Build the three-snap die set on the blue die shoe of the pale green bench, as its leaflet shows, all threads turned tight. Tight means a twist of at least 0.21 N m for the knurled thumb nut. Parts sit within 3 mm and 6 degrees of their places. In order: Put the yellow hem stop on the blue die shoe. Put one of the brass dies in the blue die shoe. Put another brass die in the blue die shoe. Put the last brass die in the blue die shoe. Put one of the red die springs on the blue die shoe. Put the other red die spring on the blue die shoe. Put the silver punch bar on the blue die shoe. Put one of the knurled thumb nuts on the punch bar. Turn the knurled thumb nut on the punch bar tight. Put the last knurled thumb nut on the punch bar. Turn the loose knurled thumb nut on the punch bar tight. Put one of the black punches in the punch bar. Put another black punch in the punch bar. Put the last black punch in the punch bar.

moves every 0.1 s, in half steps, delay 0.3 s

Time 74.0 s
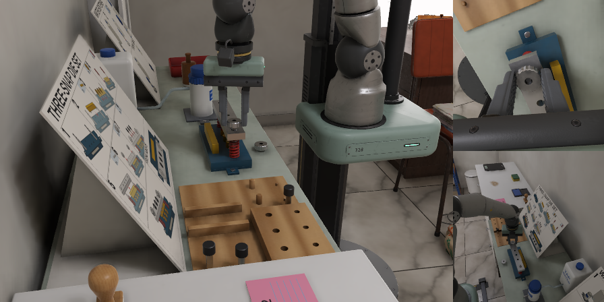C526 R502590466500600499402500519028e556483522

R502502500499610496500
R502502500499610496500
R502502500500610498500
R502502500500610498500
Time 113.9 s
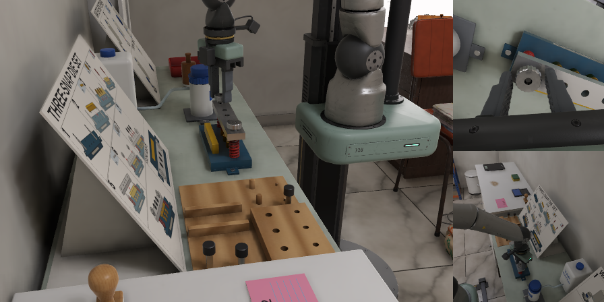C526 R495591506500600500562500422037e566480529

R500500500500390500500
R500500500500390500500
R500500500500390500500
R500500500500390500500
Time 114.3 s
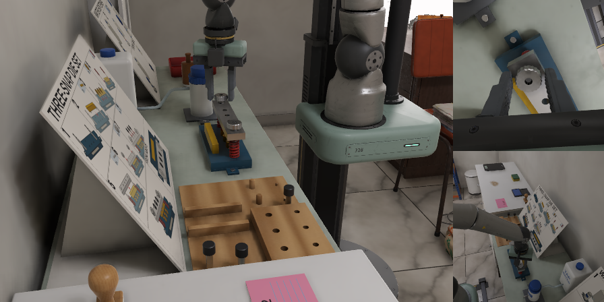C526 R495591506500600500599500486037e565480529

R500500500500390500500
R500500500500390500500
R500500500500390500500
R500500500500390500500
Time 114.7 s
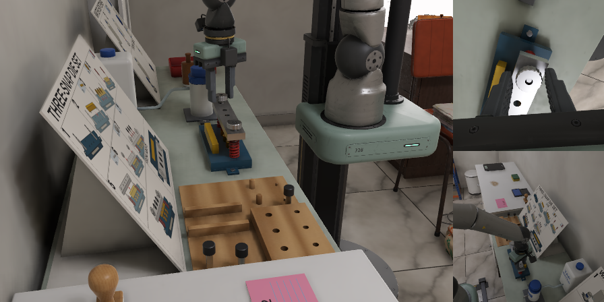C526 R495591506500600500576500565037e566480529

R500500500500390500500
R500500500500390500500
R500500500500390500500
R500500500502390500500
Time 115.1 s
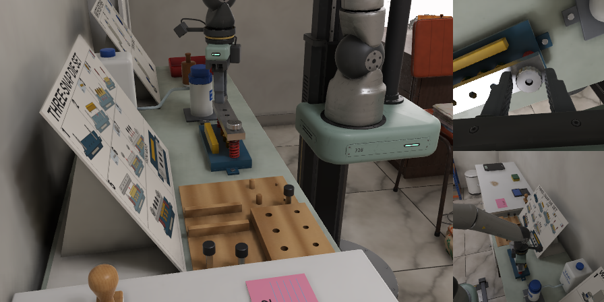C526 R495591506500600500503500600037e566480529

R500500500502390500500
R500500500500390500500
R500500500500390500500e495500507
R500500500500390500500
